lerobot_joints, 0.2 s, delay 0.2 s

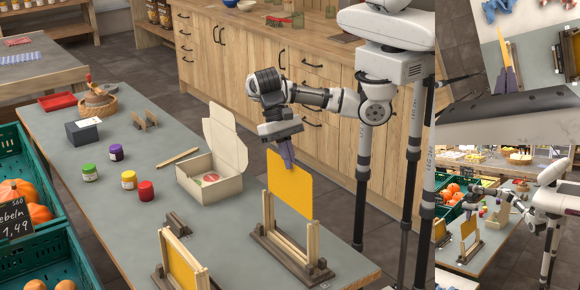R joints 41 99 -65 100 -65 90 -24, 702 171 303, 0 42 -91, 100 0 0, 1. Torso joints 667. Base. Camera 1434 1174 988, -41 -79 -45, -87 49 -7
{"j1.pos": 40.6, "j2.pos": 99.4, "j3.pos": -65.2, "j4.pos": 100.1, "j5.pos": -64.8, "j6.pos": 89.5, "j7.pos": -23.6, "grip.pos": 1, "t1.pos": 667.4, "forward.pos": 0.0, "left.pos": 0.0, "turn_left.pos": 0.0}

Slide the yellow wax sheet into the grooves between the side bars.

{"j1.pos": 41.7, "j2.pos": 96.5, "j3.pos": -68.1, "j4.pos": 103.3, "j5.pos": -67.6, "j6.pos": 86.8, "j7.pos": -23.6, "grip.pos": 0, "t1.pos": 667.4, "forward.pos": 0.0, "left.pos": 0.0, "turn_left.pos": 0.0}
